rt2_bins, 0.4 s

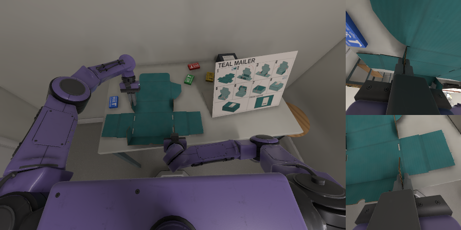R 339 -18 45, 65 0 -76, 0 -100 0, 7. L 546 207 47, -50 0 -86, 0 -100 0, 7. Base. Head -2 61. Camera 115 -2 676, 48 -2 -88, -4 -100 0

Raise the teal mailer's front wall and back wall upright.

0 132 128 129 127 150 128 255 118 129 135 130 73 128 255 128 128 128 128 128
